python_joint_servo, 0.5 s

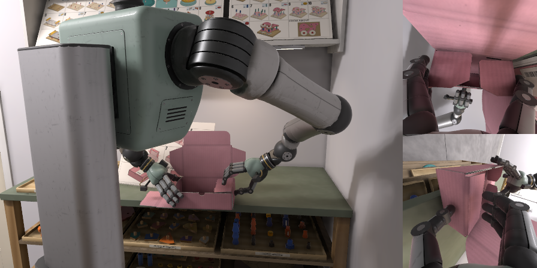R joints 65 23 -90 67 -54 33 8, 505 33 76, -32 73 -60, -43 45 78, 48, tips 0 -36 144, 23 30 146, 0 30 146, -23 30 146. L joints 61 73 -119 115 5 1 -39, 413 203 40, 40 -66 -64, 85 52 0, 126, tips 0 88 136, 23 -78 145, 0 -82 144, -23 -78 145. Torso joints 860. Base. Camera -431 -592 508, 76 62 -21, 63 -78 -2
right.servo_j([1.134, 0.405, -1.574, 1.172, -0.942, 0.583, 0.144])
right.gripper.move(0.048)
right.move_thumb(0.000, -0.036, 0.144)
right.move_index(0.023, 0.030, 0.146)
right.move_middle(0.000, 0.030, 0.146)
right.move_ring(-0.023, 0.030, 0.146)
left.servo_j([1.071, 1.272, -2.085, 2.004, 0.085, 0.017, -0.686])
left.gripper.move(0.126)
left.move_thumb(0.000, 0.088, 0.136)
left.move_index(0.023, -0.078, 0.145)
left.move_middle(0.000, -0.082, 0.144)
left.move_ring(-0.023, -0.078, 0.145)
torso.move(0.860)
base.move(0.000, 0.000, 0.000)

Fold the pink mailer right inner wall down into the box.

right.servo_j([1.139, 0.425, -1.565, 1.243, -0.933, 0.446, 0.206])
right.gripper.move(0.040)
right.move_thumb(0.000, -0.030, 0.144)
right.move_index(0.023, 0.028, 0.146)
right.move_middle(0.000, 0.027, 0.146)
right.move_ring(-0.023, 0.027, 0.146)
left.servo_j([1.071, 1.267, -2.084, 2.006, 0.084, 0.012, -0.687])
left.gripper.move(0.116)
left.move_thumb(0.000, 0.053, 0.150)
left.move_index(0.023, -0.055, 0.152)
left.move_middle(0.000, -0.057, 0.151)
left.move_ring(-0.023, -0.056, 0.152)
